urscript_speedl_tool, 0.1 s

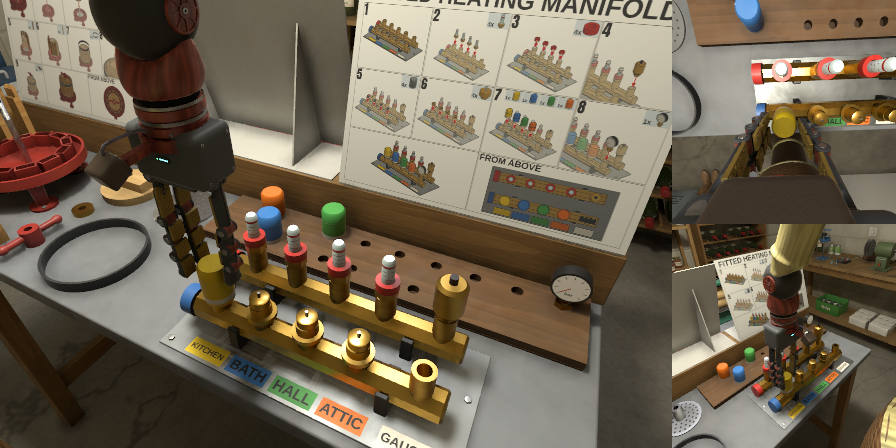R -155 345 386, 0 100 0, 89 0 -46, 46. Base. Camera 1322, -1 60 80, 100 2 0

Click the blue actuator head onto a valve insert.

speedl(in_tool([0.007, -0.002, -0.048, 0.00, 0.00, 0.00]), a=5)
rq_move(167)
set_base([0.000, 0.000, 0.00])
